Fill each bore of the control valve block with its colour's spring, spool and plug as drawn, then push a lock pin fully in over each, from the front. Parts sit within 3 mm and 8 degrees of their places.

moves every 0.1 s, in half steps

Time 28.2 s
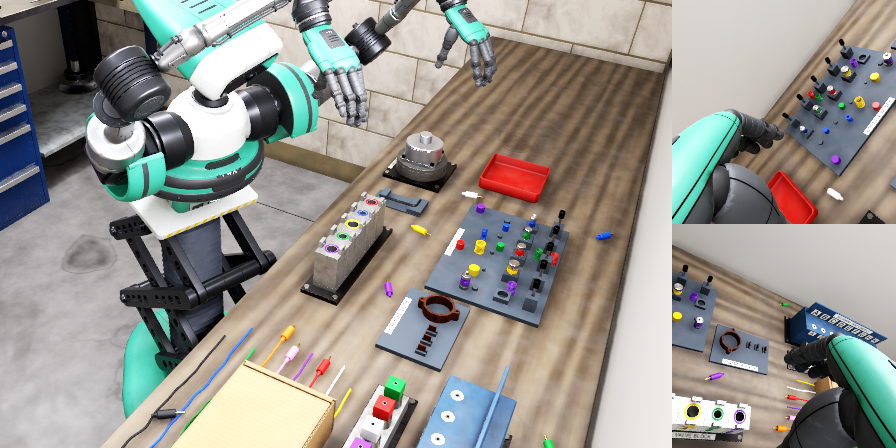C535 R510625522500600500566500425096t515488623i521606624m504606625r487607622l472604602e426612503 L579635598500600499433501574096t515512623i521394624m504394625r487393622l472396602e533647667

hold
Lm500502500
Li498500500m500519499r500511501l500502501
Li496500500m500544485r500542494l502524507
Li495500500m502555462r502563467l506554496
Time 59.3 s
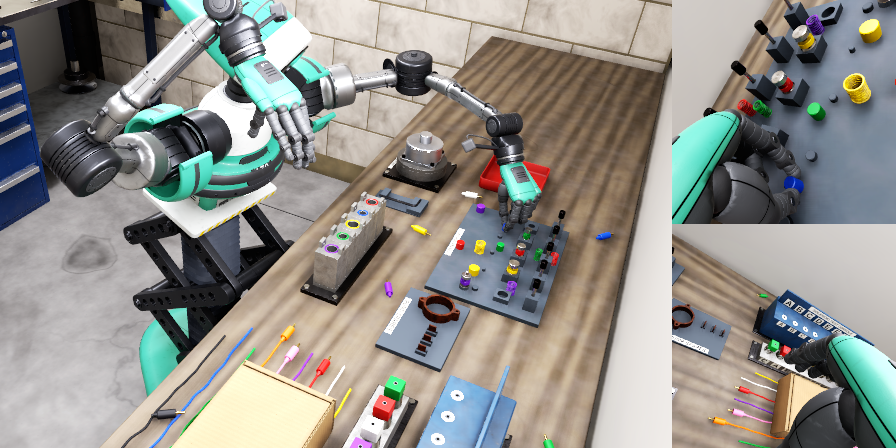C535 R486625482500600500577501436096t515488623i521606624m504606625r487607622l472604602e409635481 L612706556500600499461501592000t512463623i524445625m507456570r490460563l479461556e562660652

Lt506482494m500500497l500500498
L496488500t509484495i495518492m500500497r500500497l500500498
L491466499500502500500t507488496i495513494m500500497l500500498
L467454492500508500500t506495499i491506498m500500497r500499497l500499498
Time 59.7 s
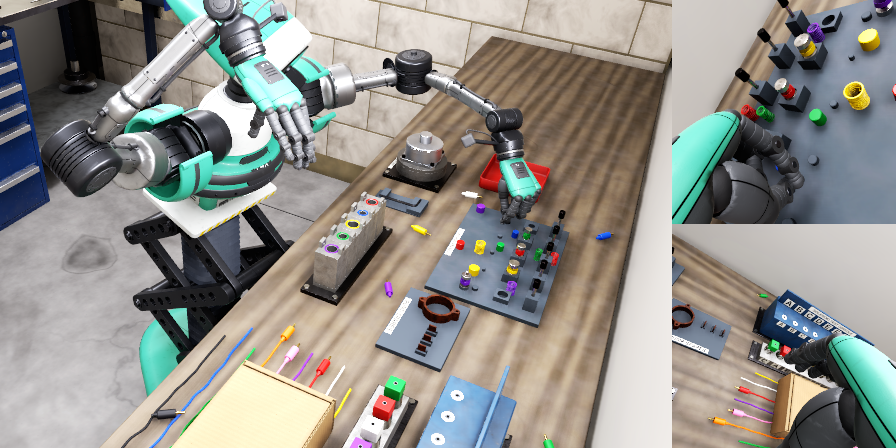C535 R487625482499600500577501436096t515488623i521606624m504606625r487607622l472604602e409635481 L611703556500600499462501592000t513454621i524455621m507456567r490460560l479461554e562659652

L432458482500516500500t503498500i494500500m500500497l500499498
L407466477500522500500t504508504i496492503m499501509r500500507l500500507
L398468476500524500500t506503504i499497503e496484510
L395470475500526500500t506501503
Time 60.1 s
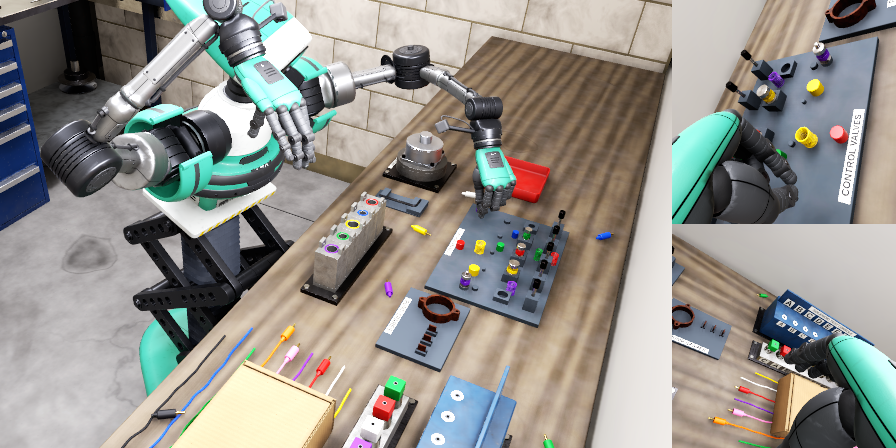C535 R486625482499600500577501436096t515488623i521606624m504606625r487607622l472604602e409635481 L594695551501600499475501597000t512460624i517447625m506457572r490460564l479461558e561657655

L397470474501526502500m500499502
L423478481501518502500t501490497i501510497m500499499r500499499l501500499
L464490491t502485494i502515494m501500497r500500497l501500497
Lt501490497i501509497m500500497r500500497
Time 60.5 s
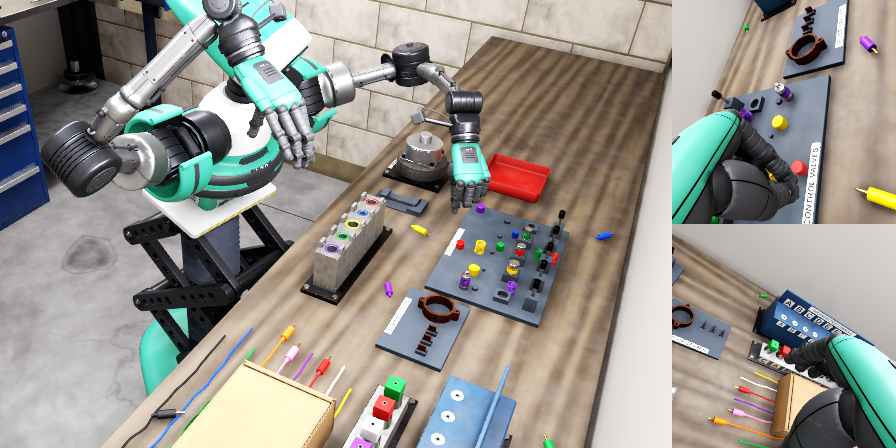C535 R486625482500600500577501436096t515488623i521606624m504606625r487607622l472604602e409635481 L579691548501600499487501599000t514459624i517449625m506456572r490460564l479460558e561655654

Lt502495499i501504499m500500497r500500497l500500497
L500500500500500500500t502496499m500500497r500500497
Lt501496498i501503499m500500497r500499498l500499498
Lt501496498m500500499r500499500l500500499
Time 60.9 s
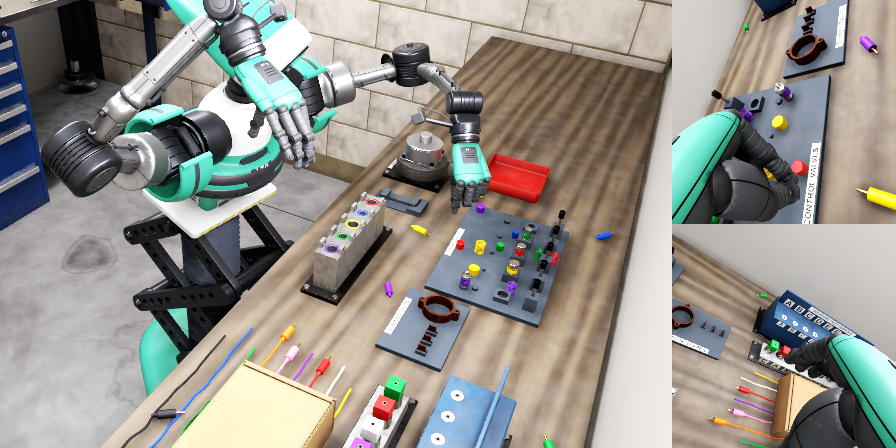C535 R486625482500600500577501436096t515488623i521606624m504606625r487607622l472604602e409635481 L579691548501600499487501599000t514460625i517449625m506456569r490460561l479460555e561655654

Ll500500501
Lt501497499i500500499m500500502r500500502
Lm500500503r500500502l500500502
Li500499500r500500502
Lm500500502r500500502l500501502
Li500498500m500500502
Lt501497499r500500501
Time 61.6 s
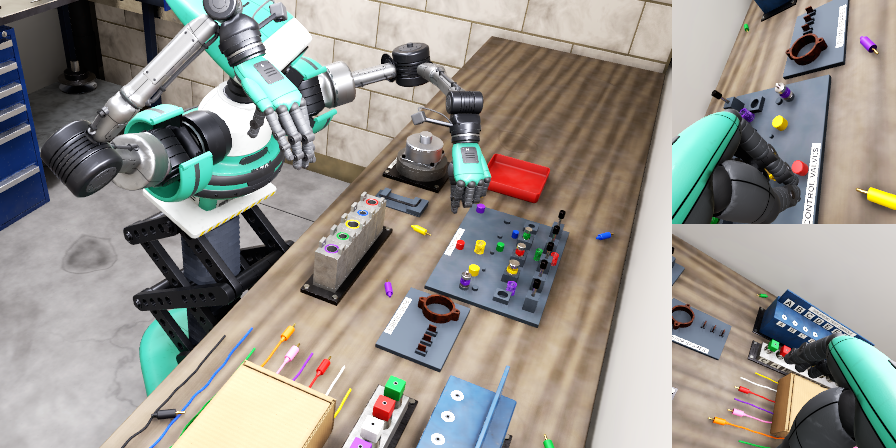C535 R486625482500600500577501436096t515488623i521606624m504606625r487607622l472604602e409635481 L579691548501600499487501599000t514461625i518450625m506456573r490459564l478461558e561655654

Lr500500501
hold
hold
Lt501496499i500499500
hold
hold
hold
Li500498500
Lt500496499
hold
hold
Lt501497499
hold
hold
hold
Lt501496499
Lt500496499m500500499
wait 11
Li500498500
hold
hold
Lt501497498
hold
Lt501496499
Lt500494498i500500499m500500499r500500498l501499499
L503500501500498500500t501495499i501499500
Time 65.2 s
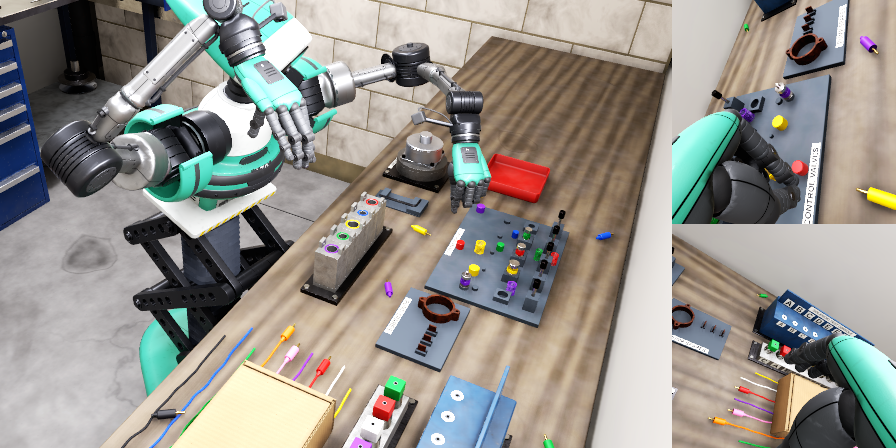C535 R486625482500600500577501436096t515488623i521606624m504606625r487607622l472604602e409635481 L579691548501600499487501599000t514461624i518450625m506456572r490459565l478461558e561655654

L509500501500490500500t501501499i500493501r500500499
L520502501500480500500t500511500i498481503m500500502r500500502l500500501
L529504501500470500500t500515500i498481501
L536506503500464500500i497481500m500500502
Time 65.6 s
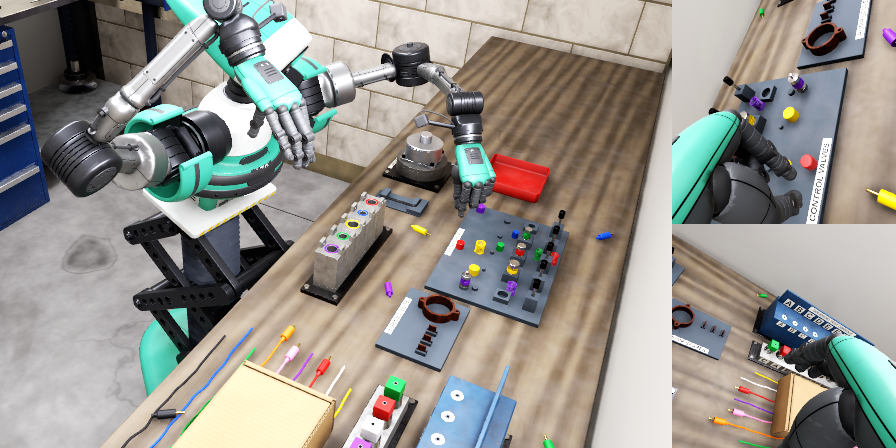C535 R486625482500600500577501436096t515488623i521606624m504606625r487607622l472604602e409635481 L582691548500600499474501597008t514470624i517437628m506456573r490459565l479460558e561655654

L538506504500462500500t500506500i498491498l500501501
L538506502500462500500i499497499
L538506502500460500500t501500500l500500501
L538506502501460497500t501499500e501488487
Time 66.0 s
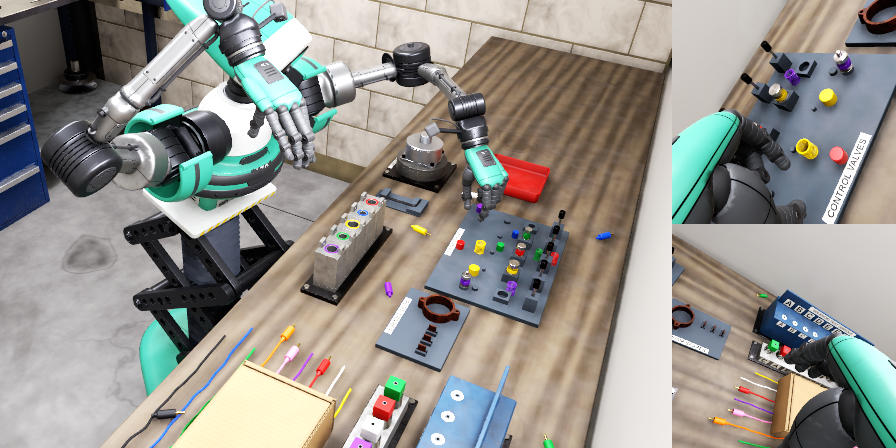C535 R486625482500600500577501436096t515488623i521606624m504606625r487607622l472604602e409635481 L589693548500600499452501587018t514476624i515429626m506456574r490459566l479461559e561655653

L538506502501462497500e501486487
L538504502500462500500
L538504502500460500500
L538506502502460499500
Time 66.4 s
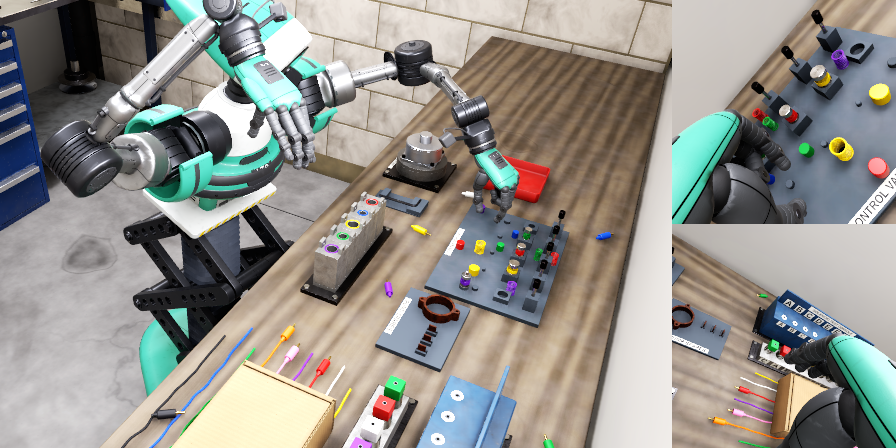C535 R486625482500600500577501436096t515488623i521606624m504606625r487607622l472604602e409635481 L599694549500600499426500567017t515475624i515430626m506456574r490459566l479461560e562652649

L538508502502462499500
L538506502500462500500t500499501
L538506502500462500500
L538506502500462500500t500499500e503488469
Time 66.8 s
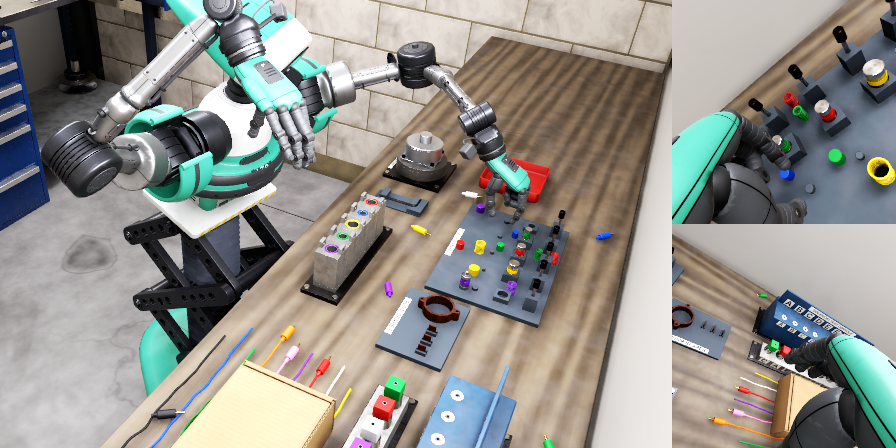C535 R487625482500600500577501436096t515488623i521606624m504606625r487607622l472604602e409635481 L607695549499600499410500544016t515474625i515430626m506456574r490459566l479461560e563651644

L538506502502460499500
L538506502501462497500
L531510503499466498500
L524516501500474500500
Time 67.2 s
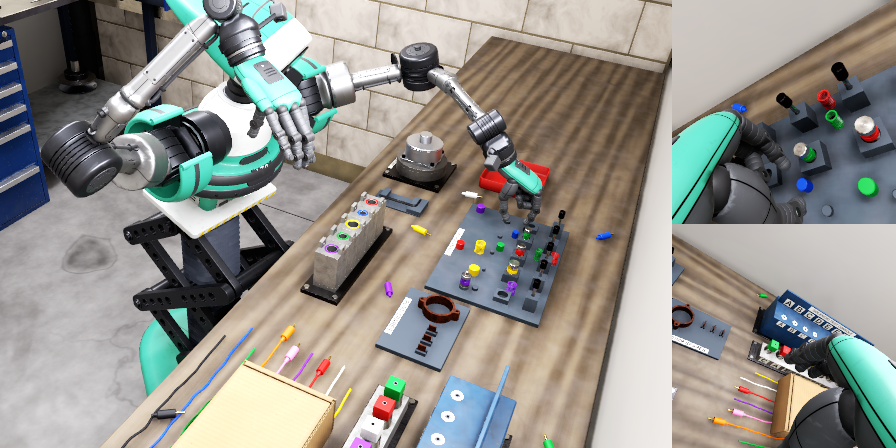C535 R486625482500600500577501436096t515488623i521606624m504606625r487607622l472604602e409635481 L614697549500600499402500518015t515474624i515430626m506456574r490459566l479461560e564650637

L513524501502486499500
L504524500
L500514500
hold
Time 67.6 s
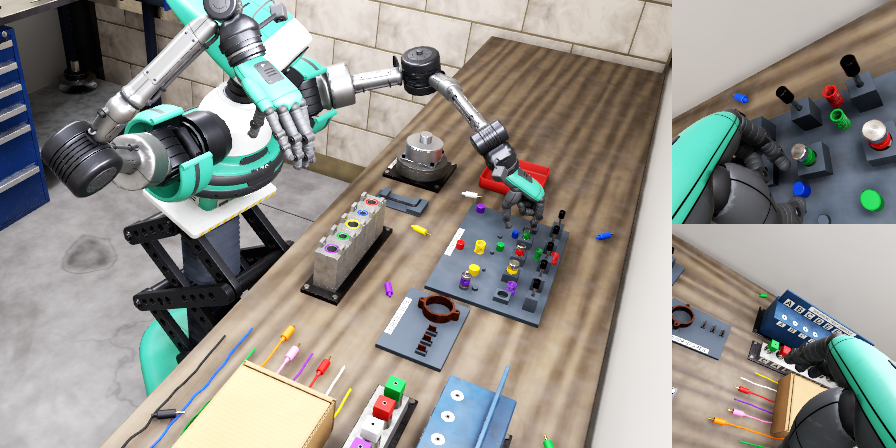C535 R487625482500600500577501436096t515488623i521606624m504606625r487607622l472604602e409635481 L616701549500600500401500512015t515474624i515430626m506456574r490459566l479461560e564651635

hold
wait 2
L499502503
L499504503498498501500
hold
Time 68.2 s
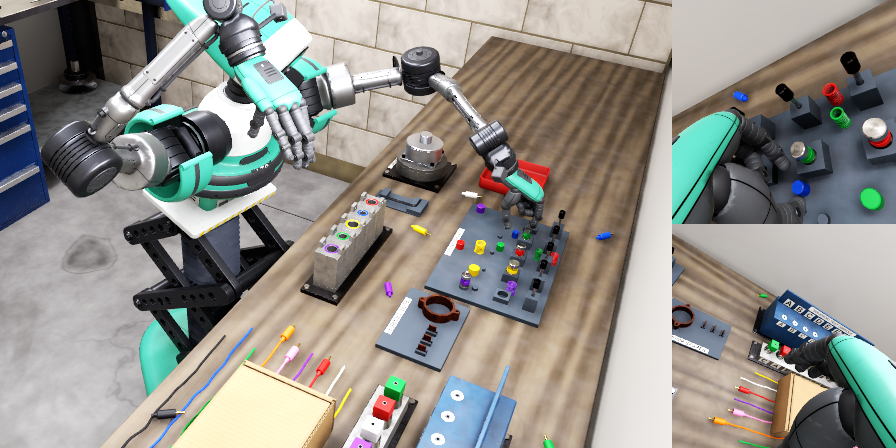C535 R486625482500600500577501436096t515488623i521606624m504606625r487607622l472604602e409635481 L616702550500600499401500512015t515474624i515430626m506456574r490459566l479461560e564652635

L498500501
hold
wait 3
L500510500t500496500i500505500
L500520500
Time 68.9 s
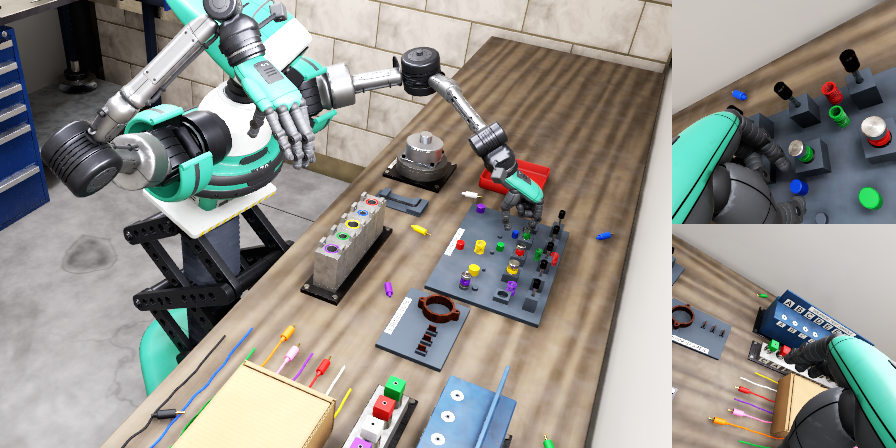C535 R486625482500600500577501436096t515488623i521606624m504606625r487607622l472604602e409635481 L616703550500600499401500511014t515473624i515431626m506456574r490459566l479461560e564652635

L500520500i500505500
L500512500t500497500i500506500
Lt500497500i500506500
Lt500497500i501506500
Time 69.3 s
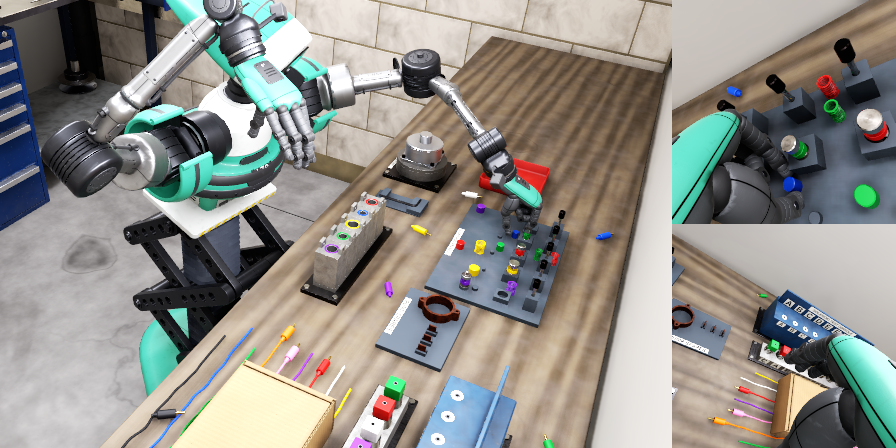C535 R487625482500600500577501436096t515488623i521606624m504606625r487607622l472604602e409635481 L616706550500600499401500511005t515468624i516439626m506456574r490459566l479461560e565653635

Lt500497500i501506500
Lt500496500i501506499
Lt500499499i500504498
Lt500494498i501508497m500500499r500500499l500500498
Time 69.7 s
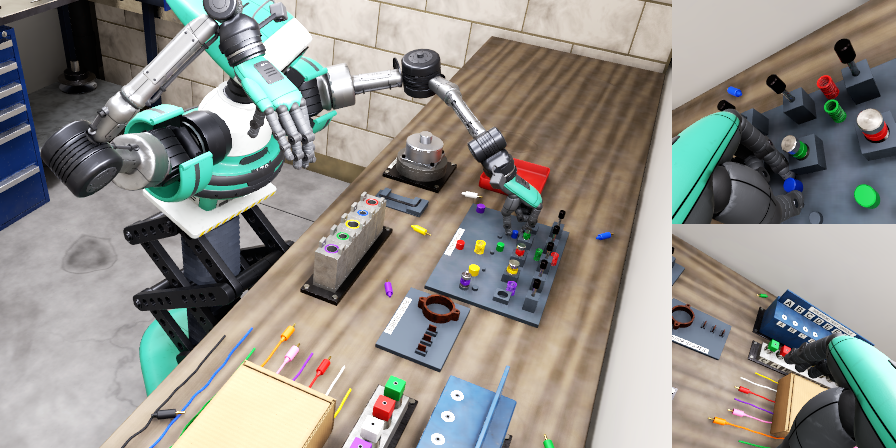C535 R487625482500600500577501436096t515488623i521606624m504606625r487607622l472604602e409635481 L616706550500600499401500511003t515468624i516442626m506456574r490459566l479461560e565653635

L498496501t501488496i502512495m500500497r500500497l501500497
L498474501t501487496i502513496e496482501
L493452499500502500500m500500497r500500497l501499497e494478502
L476446494500514500500t502488496m500500497r500500497e495482509
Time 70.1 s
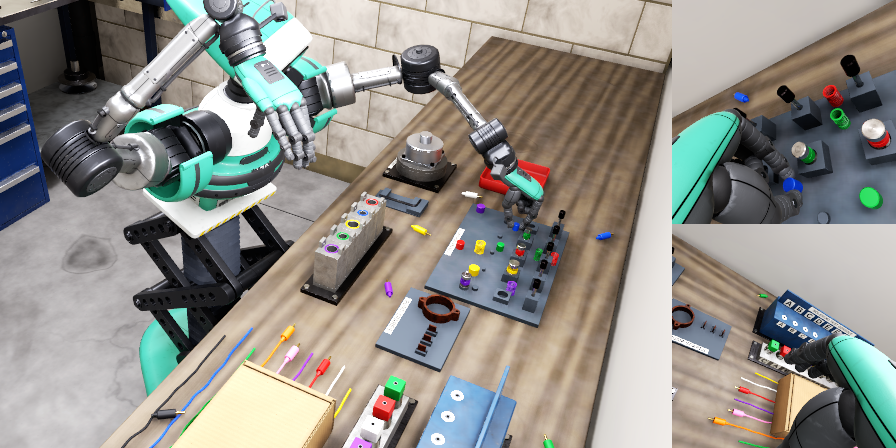C535 R487625482500600500577501436096t515488623i521606624m504606625r487607622l472604602e409635481 L615700549500600499401500513002t514466624i516443626m506456570r490459562l479460556e564651635

L457458494500526500500i502513495m500500497l500500498e496490521
L443468493500534500500m500500497r500500497l500500498e494492533
L436478491500536500500
L433482488500538500500m500500497r499499497l500499498
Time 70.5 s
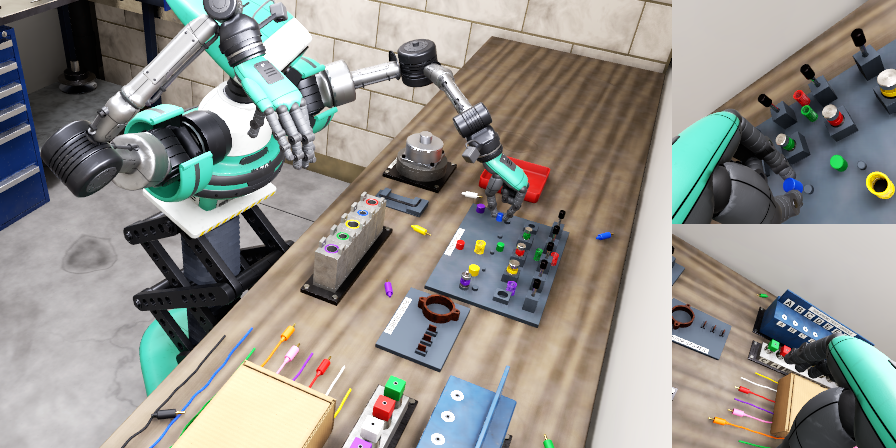C535 R487625482500600500577501436096t515488623i521606624m504606625r487607622l472604602e409635481 L603694548500600499407500537002t515467624i517444626m506456567r491459559l479460554e563649641

L430484487501540502500
L431482489501540502500m500500497r500499498l500499498
L433482488499540503500
L433482488498538501500
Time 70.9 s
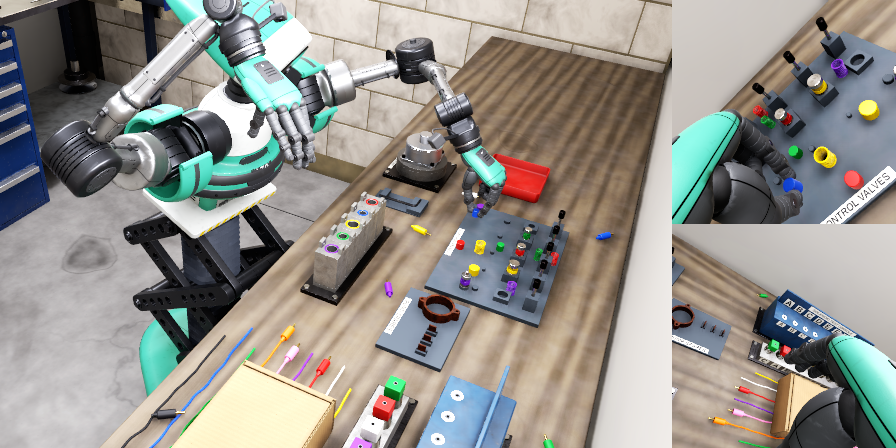C535 R486625482500600500577501436096t515488623i521606624m504606625r487607622l472604602e409635481 L588690545500600500421500562002t515467624i517444626m506456564r490458557l478459552e562649646

L431484489498538501500t503488497m500499498r499499499l500499499
L431484489501540502500e496494510
L433482488501540502500e496492510
L433482488500538500500
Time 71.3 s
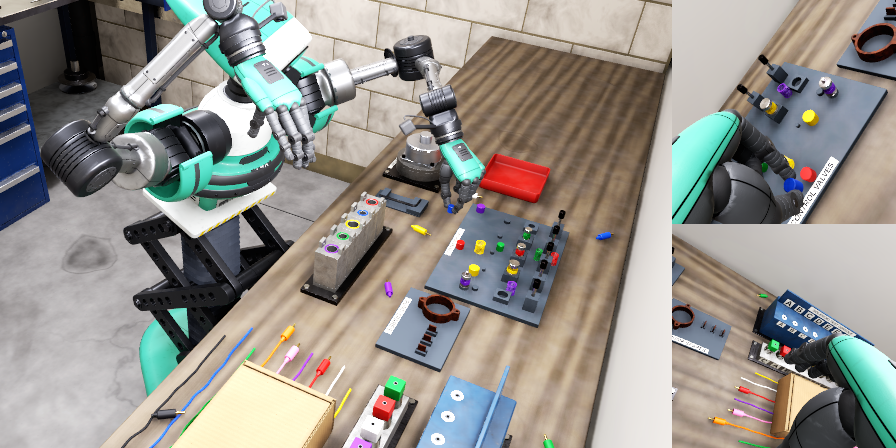C535 R486625482500600500577501436096t515488623i521606624m504606625r487607622l472604602e409635481 L576687543500600500439500579002t515467624i517444626m506455562r490458556l478458551e561649648

L435484489498538501500
L438484490499538503500
L442486491501540502500
L444486490500540500500
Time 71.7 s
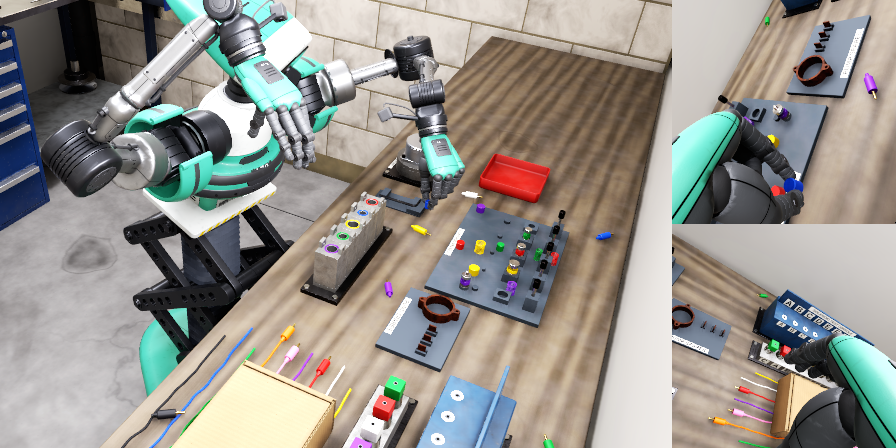C535 R486625482500600500577501436096t515488623i521606624m504606625r487607622l472604602e409635481 L561684541500600500467500594002t515467624i517444626m506455562r490458556l478458551e561649648

L447488491500538500500
L449488492499538503500
L449488492499538503500t502487496i501512496r500499500e501496491
L444488490500536500500
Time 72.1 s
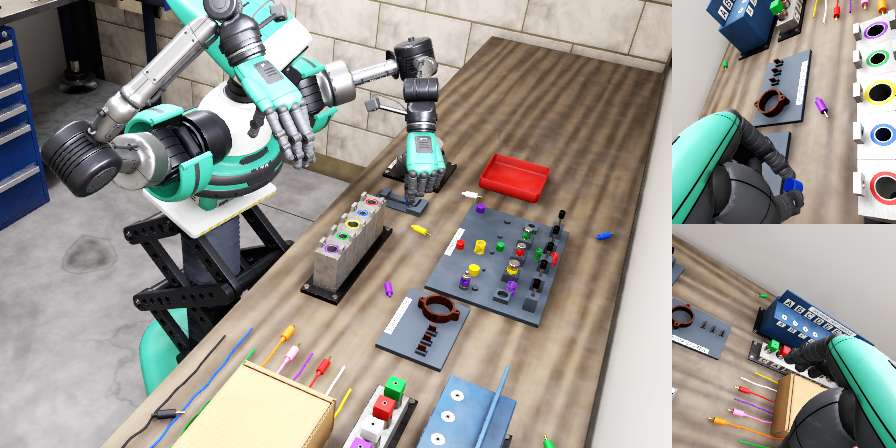C535 R487625482499600500577501436096t515488623i521606624m504606625r487607622l472604602e409635481 L550681539500600500494500600002t515467624i516444626m506455562r490457556l478458551e562649646

L435486487500534500500
L419488487500534500500
L412490486500534500500
L424498487501532502500
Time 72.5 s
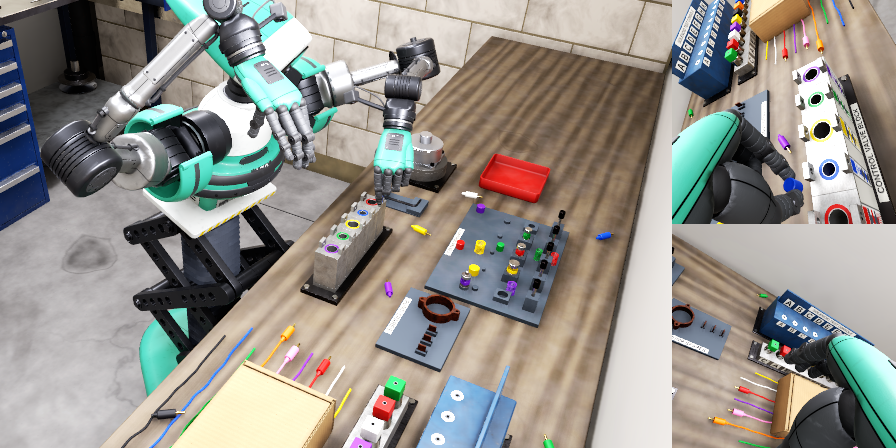C535 R486625482500600500577501436096t515488623i521606624m504606625r487607622l472604602e409635481 L534679536501600500519500598002t515467624i516443626m506455562r490457556l478458551e562647641

L445508492499528503500e502498478
L471520497499518503500
L488524498
L498518501500500500500
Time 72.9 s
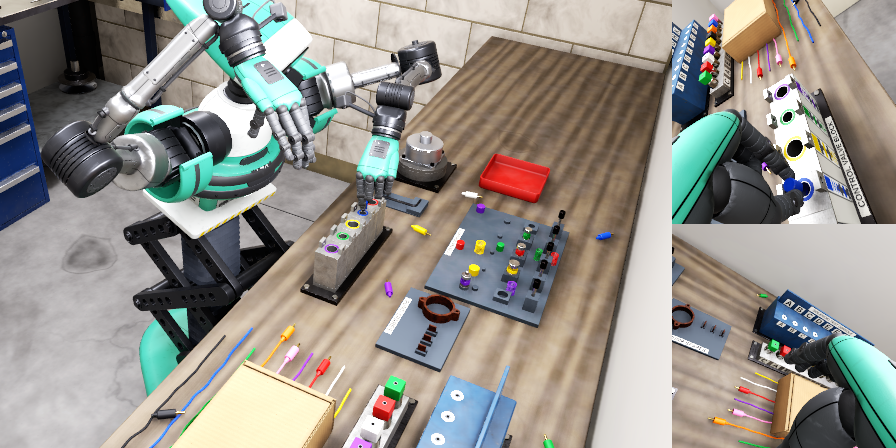C535 R487625482500600500577501436096t515488623i521606624m504606625r487607622l472604602e409635481 L528683535500600500530500595002t515467624i516443626m506455562r490457556l478458551e563648637

hold
hold
hold
L499504498
L497508499
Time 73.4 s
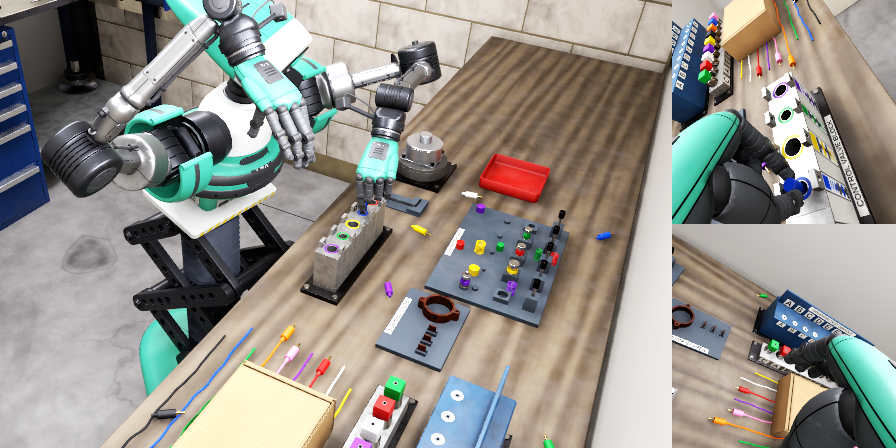C535 R486625482500600500577501436096t515488623i521606624m504606625r487607622l472604602e409635481 L528684535500600500529500596002t515467624i516443626m506455562r490457556l478458551e563648637

L497512499
L498514501
hold
L501504502
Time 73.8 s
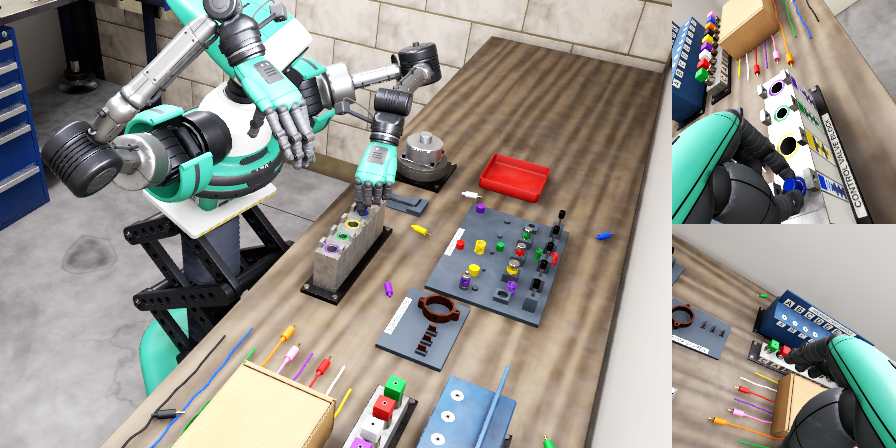C535 R486625482500600500577501436096t515488623i521606624m504606625r487607622l472604602e409635481 L528686535500600500529500596002t515467624i516444626m506455562r490457556l478458551e563649637

hold
hold
L500500500t501493498i501506498
Lt500499500i500500501
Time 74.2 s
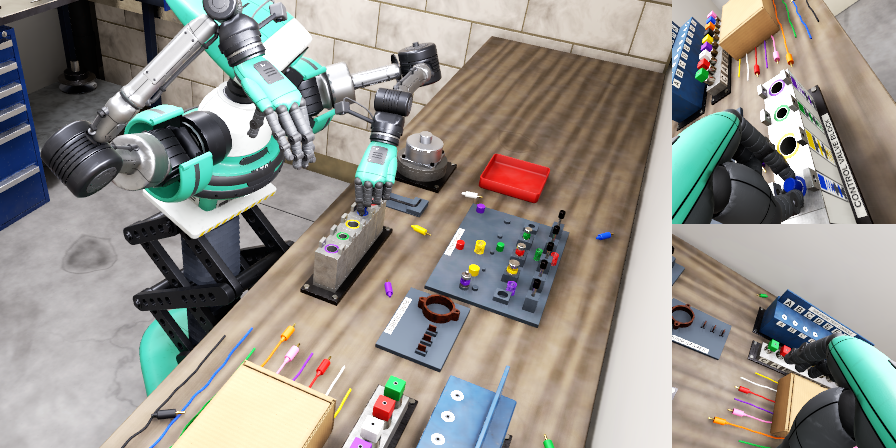C535 R486625482500600500577501436096t515488623i521606624m504606625r487607622l472604602e409635481 L528686535500600500529500596003t515467624i516443626m506455562r490457556l478458551e563649637

Lt500501500i500499500
L500500500t500502500i500498500
Lt500502500i500498499
Lt500502500i499497500
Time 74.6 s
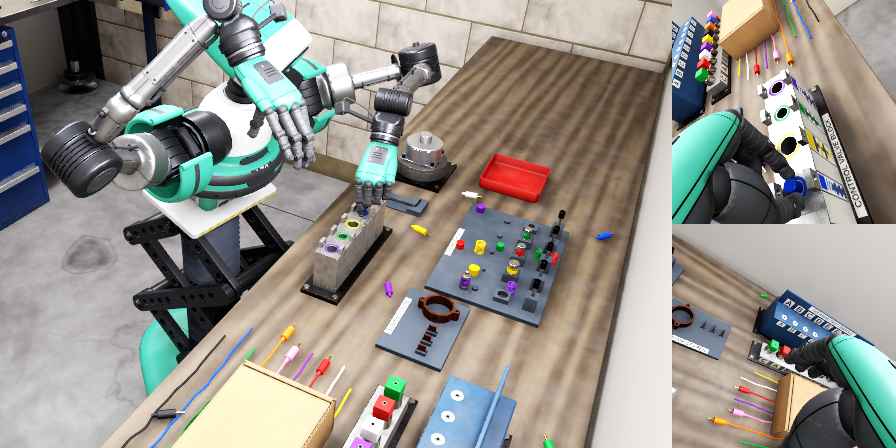C535 R486625482500600500577501436096t515488623i521606624m504606625r487607622l472604602e409635481 L528686535500600500529500596006t515470624i516442626m506455562r490457556l478458551e563649637

Lt500505500i499490499m500501504r500502503l501502502
Lt500504500i499490499r500503504l500501503
Lt500501500i499491499m500501508r500502507l501502506
L500494500t500501500i500497500m500500504l500501504
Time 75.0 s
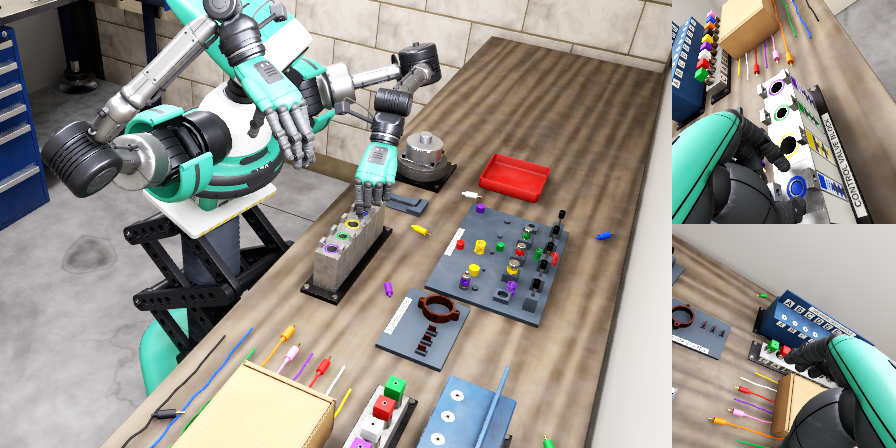C535 R486625482500600500577501436096t515488623i521606624m504606625r487607622l472604602e409635481 L528686535500600500529500596014t515473624i515432625m506456567r490460561l478460554e563649637

L504476500t500503500i500497500r500500504
L517458500500498500500i500499500m500500502l500500502
L552464501500490500500t500503500r500500502
L586484500500482500500m500500502r500500502e499504520
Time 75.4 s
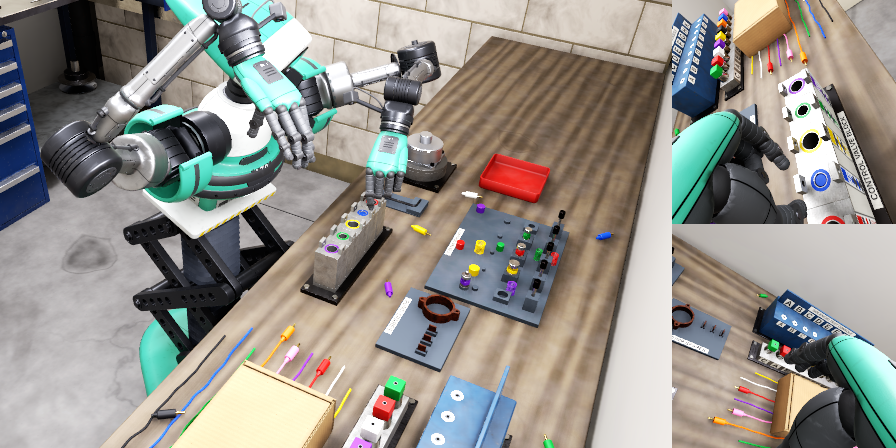C535 R486625482500600500577500436096t515488623i521606624m504606625r487607622l472604602e409635481 L535680535500600500525500597018t515476624i515429625m506457571r490460565l478460558e563648638

L604508501500474500500m500500502l501500501e499508520
L604520501500470500500m500500502e499508520
L603530500499468498500m500500502
L603530500499468498500m500500502l500501501
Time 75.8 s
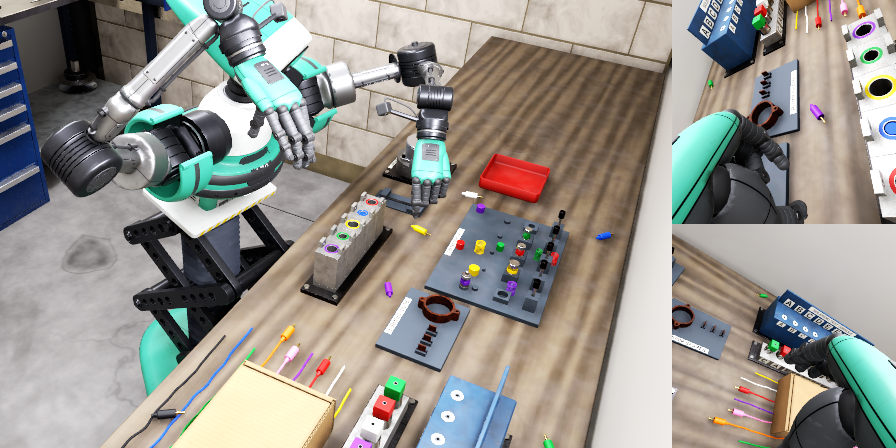C535 R487625482499600500577501436096t515488623i521606624m504606625r487607622l472604602e409635481 L554683535499600500506500600018t515477624i515429625m507457573r490460566l479460559e563650642

L603534500499468498500
L606534501499470498500
L606534501500470500500e503506497
L603534500502472499500
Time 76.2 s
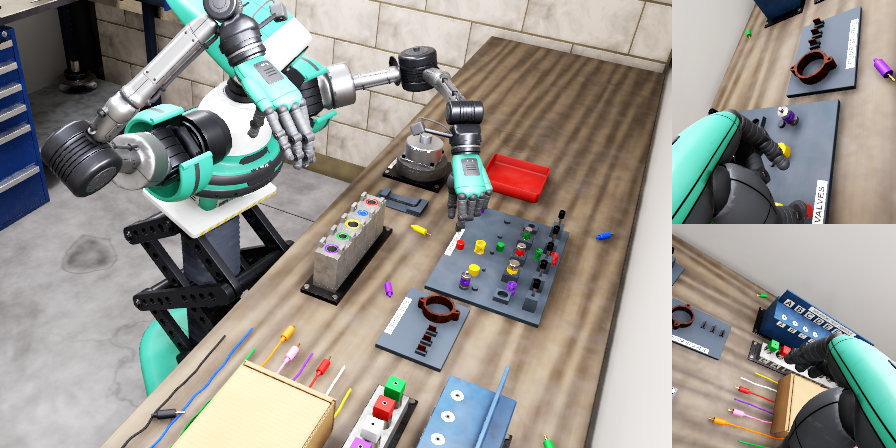C535 R487625482500600500577501436096t515488623i521606624m504606625r487607622l472604602e409635481 L579691535499600500481500598018t515477624i515429625m507457574r490460566l479461560e564653642

L594534499501474497500
L578538501499478498500
L548534500499486498500
L517530500
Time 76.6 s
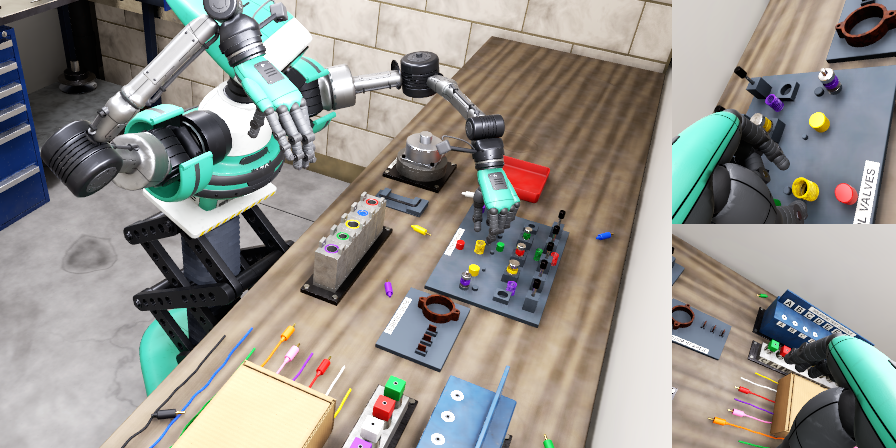C535 R487625482500600500577501436096t515488623i521606624m504606625r487607622l472604602e409635481 L593699535499600500469500595018t515477624i515429625m507457574r490460566l479461560e565656640

L500516500499500498500
hold
L498500501
hold
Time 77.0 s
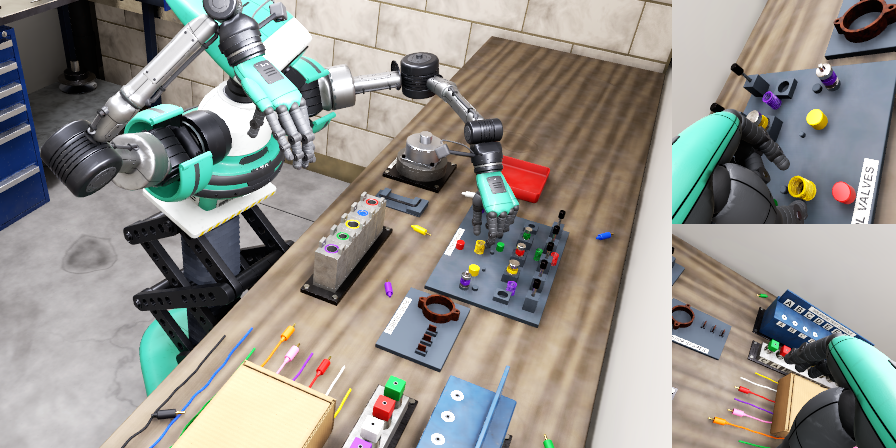C535 R486625482500600500577501436096t515488623i521606624m504606625r487607622l472604602e409635481 L593700535500600499469500595018t515477624i515429625m507457574r490460566l479461560e565656640

L500502500t500497500i500502500
L500510500t500495500i500504500
L499520498
L500520500t500496500i500504500
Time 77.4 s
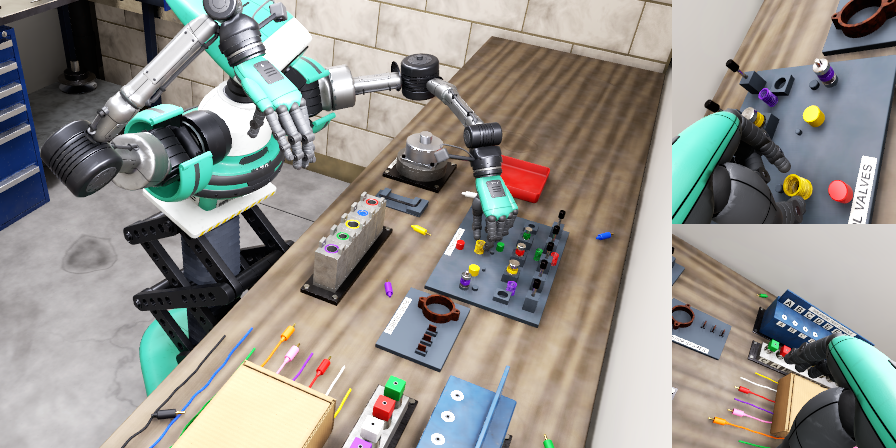C535 R486625482500600500577501436096t515488623i521606624m504606625r487607622l472604602e409635481 L593703534500600500469500595012t515472624i515433625m507457574r490460566l479461560e565657640

L500512500t500496500i500504500
Lt500496500i500504500
L498500501t500496500i500504500
Lt500498500i500502500
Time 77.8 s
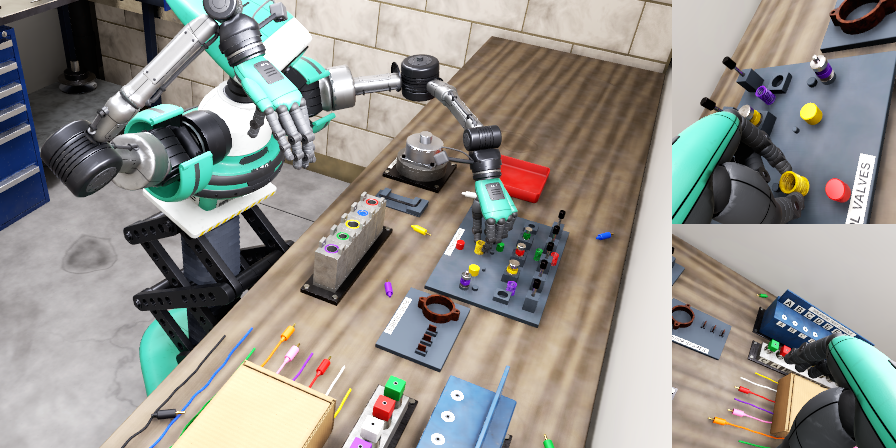C535 R486625482500600500577501436096t515488623i521606624m504606625r487607622l472604602e409635481 L593704535500600500469500595008t515469625i515436625m507457574r490460566l479461560e565658640

Lt500497499i500504499r500500499
L500500500t501493498i501508498m500500497r500500497l501499498
Lt501490497i502509497
L498496501t501489497i502510497m500500497r500500497l501500497
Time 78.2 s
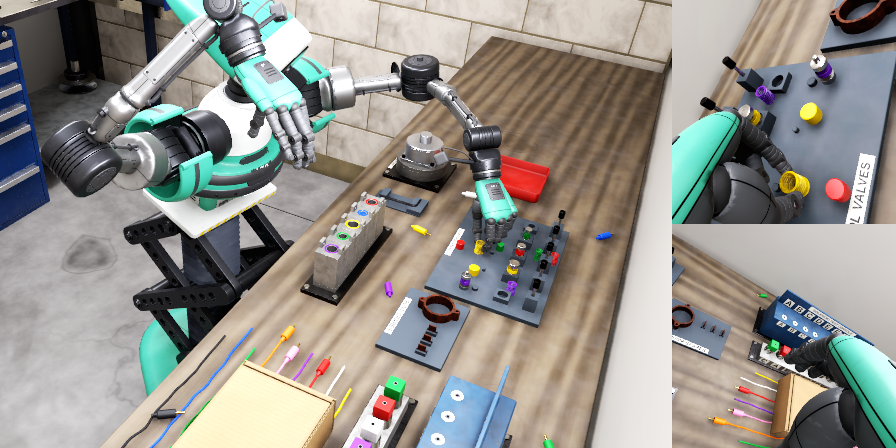C535 R487625482500600500577501436096t515488623i521606624m504606625r487607622l472604602e409635481 L593704535500600500469500595006t515468624i515437625m507457572r490460564l479461558e565658640

L493478499m500500497r500500497l501500497
L484456498500504500500i501510497m500500497
L451448492500512500500t501489497m500500497r500500497l500500498e496474500
L418452488500520500500i501511497m500500497l500500498
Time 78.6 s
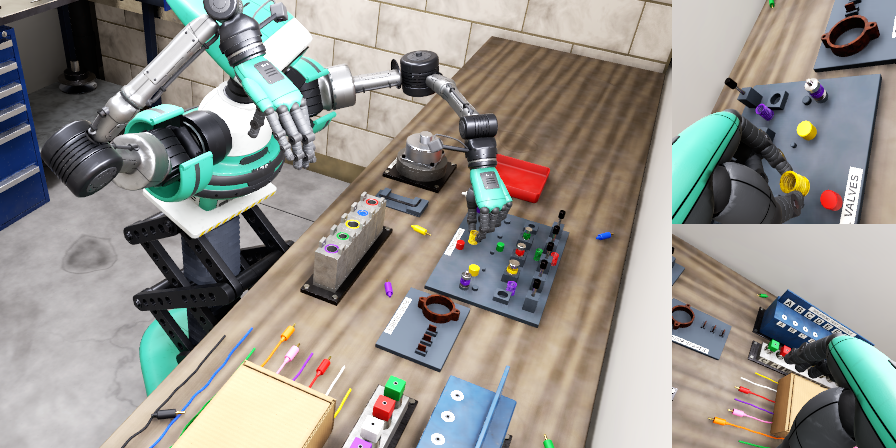C535 R487625482499600500577501436096t515488623i521606624m504606625r487607622l472604602e409635481 L586696533500600499475501597006t515468624i515437625m507457568r490460560l479461555e564655640

L400458486500526500500m500500497r500499497l500500498
L398458487500526500500m500500497r500499497l500499498
L400458486500526500500
L397460485500526500500m500499498r500499498l500499499
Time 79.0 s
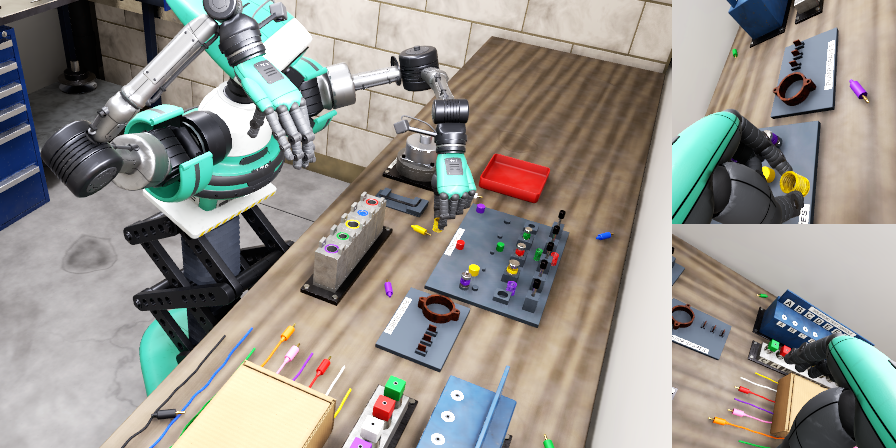C535 R486625482500600500577501436096t515488623i521606624m504606625r487607622l472604602e409635481 L567689531501600499491501600006t515468624i515438625m507457565r490459557l479460552e564652639

L397460485500526500500e496476478
L399458485501526502500e495474476
L400460486501526502500m500499499r499499499l500499499e495476472
L400462486500526500500e496480467
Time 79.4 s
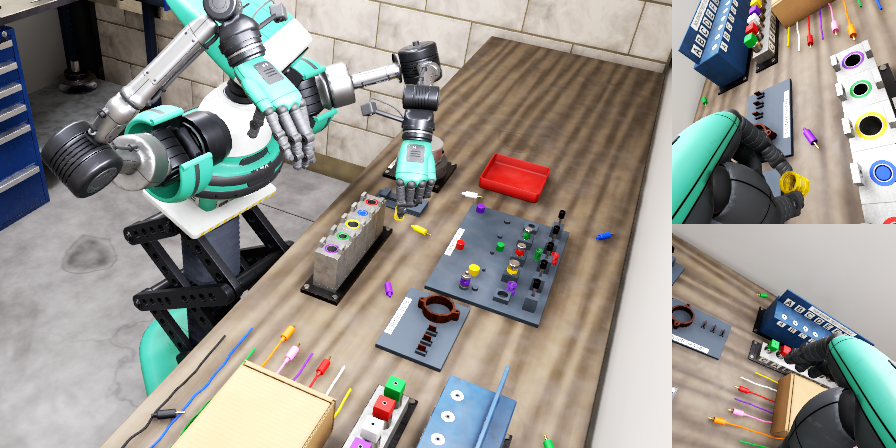C535 R486625482500600500577501436096t515488623i521606624m504606625r487607622l472604602e409635481 L543679528501600500512500599006t515468624i515438625m507455563r490458556l478459551e563647634

L399458485498526501500e492474464
L400468486501524502500e492478458
L420498489500520500500e496490467
L446528494500514500500e501504482
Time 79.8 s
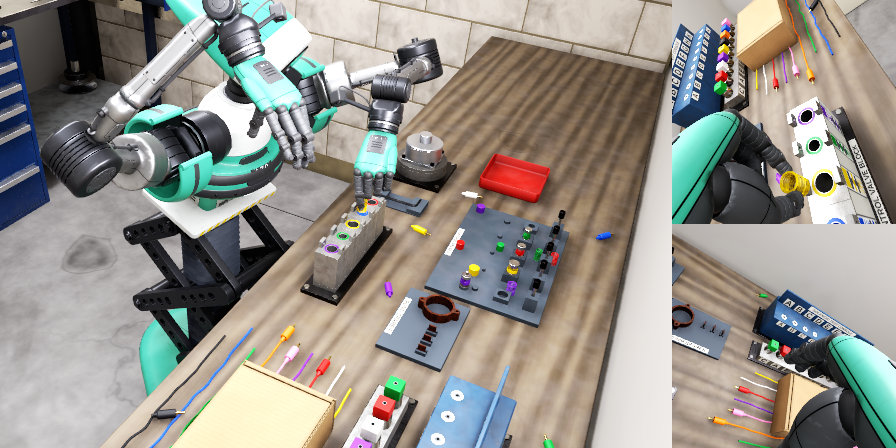C535 R486625482500600500577501436096t515488623i521606624m504606625r487607622l472604602e409635481 L525676525502600500528500596007t515468624i515438625m507455563r489458556l478458551e561642627

L473540498e504510494
L491532499
L500518500
hold
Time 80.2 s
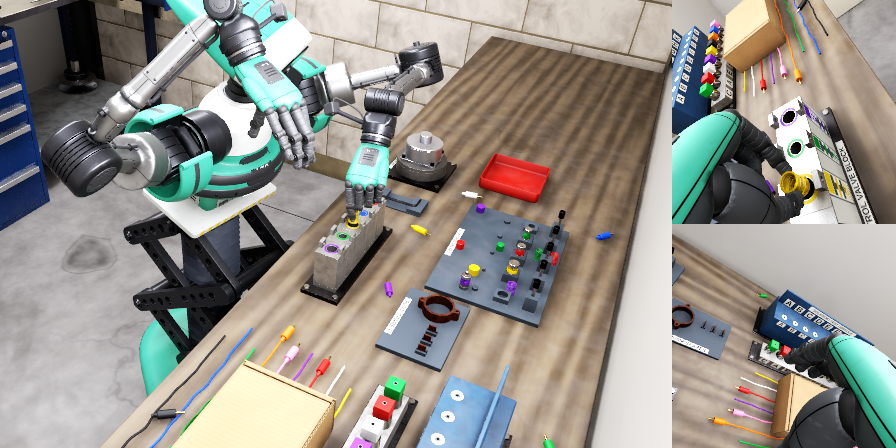C535 R487625482499600500577501436096t515488623i521606624m504606625r487607622l472604602e409635481 L523682525501600500529500596007t515468624i515438625m507455563r489458556l478458551e562644626

hold
hold
L500504500
L500510500
L498520501
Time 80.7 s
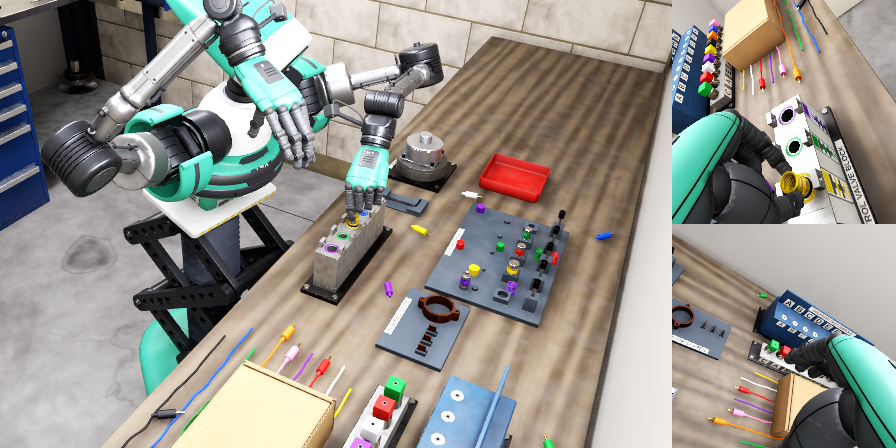C535 R486625482500600500577501436096t515488623i521606624m504606625r487607622l472604602e409635481 L523683525501600499529500596007t515468624i515438625m507455563r489458556l478458551e562645626

L498526501
L500518500
L501506502
L501502502
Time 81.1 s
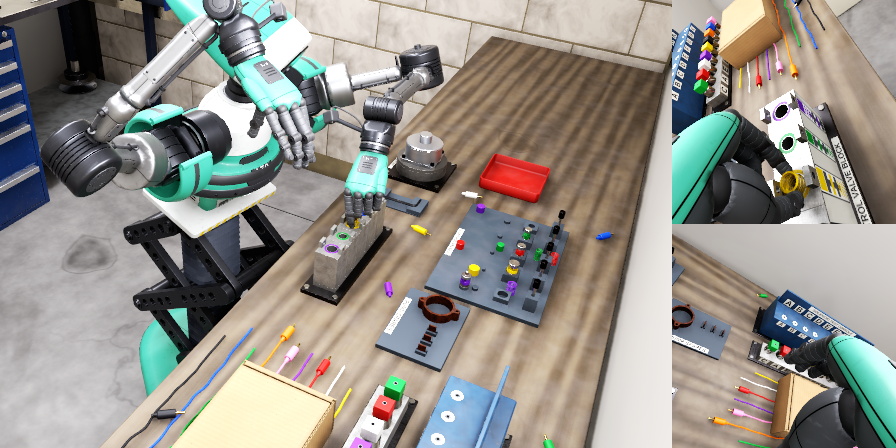C535 R486625482500600500577501436096t515488623i521606624m504606625r487607622l472604602e409635481 L522686525501600499529500596007t515468624i515438625m507455563r489458556l478458551e563646626

hold
Lt500492498i501508498r500499500
L500500500t500497499i500503499
L500498500t500501500i500499500r500501500
Lt500501500i500499500r500501500
Lt500502500i500498500
Lt500502500i500498500
Lt500505500i500495500m500500502r500500501l500501501
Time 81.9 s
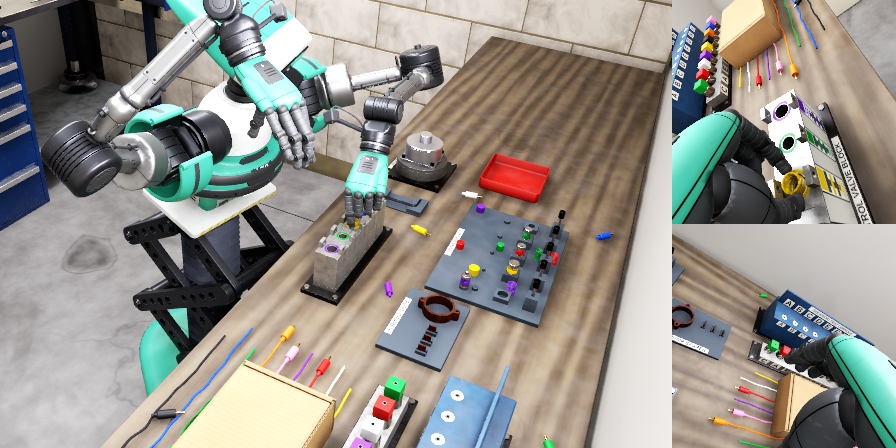C535 R486625482500600500577501436096t515488623i521606624m504606625r487607622l472604602e409635481 L523686525501600499529500596011t515471624i515435625m507455563r490458556l478458551e563646626

Li500497500m500501505r500502503
Li500498500m500500506r500501506l501502505
L500496500t500502500i500499500m499500506r500501504l501501504
L506478500t500503500i500497500m499500503r500500503
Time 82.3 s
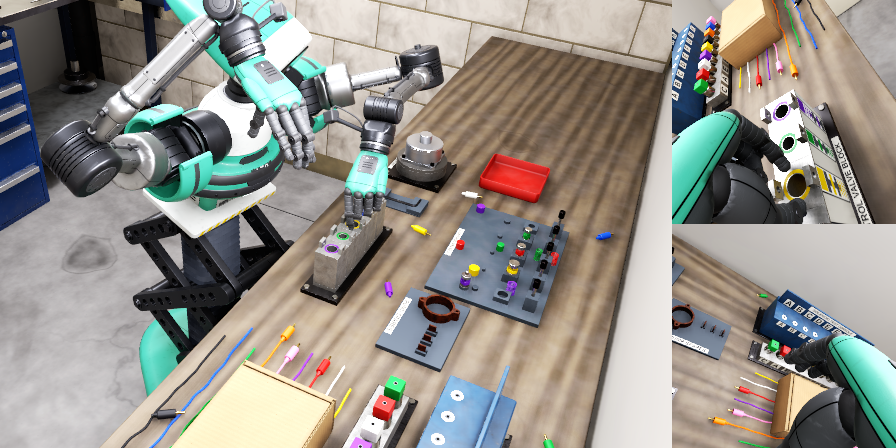C535 R486625482500600500577501436096t515488623i521606624m504606625r487607622l472604602e409635481 L523686525501600500529500596016t515475624i515431625m507455569r490460561l478460555e563646626

L521462498500496500500m500500502r500500502l501501503
L556474490500482500500m500500502r500500502e498492512
L589498486500470500500m500500502r500500502e500498517
L610512484500466500500m500500502r500500502l500500502e503508514
